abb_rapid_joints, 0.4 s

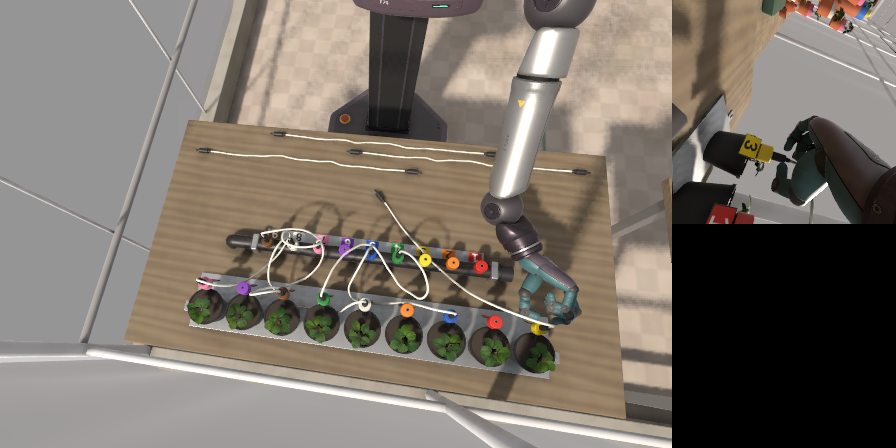R joints -44 87 -34 62 3 -46 -40, 765 348 126, 95 -6 -29, 10 99 14, 10, tips 17 30 106, 18 65 108, 6 44 74, -10 41 65, -21 39 59. Torso joints 799. Base. Camera 865 17 909, -30 -11 -95, -15 99 -7
MoveAbsJ [-44.5,86.9,-34.4,62.2,3.1,-46.5,-40.1], vmax, fine, tool0;
g_MoveTo 9.6;
Set_thumb [17.0,29.6,106.1];
Set_index [17.7,64.7,107.6];
Set_middle [6.4,43.6,73.8];
Set_ring [-10.0,40.6,65.3];
Set_little [-21.3,39.3,58.9];
Set_torso [799.2];
Set_base [0.0,0.0,0.0];

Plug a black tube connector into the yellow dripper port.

MoveAbsJ [-59.0,74.7,-32.6,81.8,33.4,-43.1,-50.0], vmax, fine, tool0;
g_MoveTo 9.9;
Set_thumb [17.0,29.3,105.9];
Set_index [17.7,64.5,107.6];
Set_middle [6.4,43.9,73.7];
Set_ring [-10.0,40.6,65.7];
Set_little [-21.4,39.5,58.8];
Set_base [-0.1,0.0,0.0];
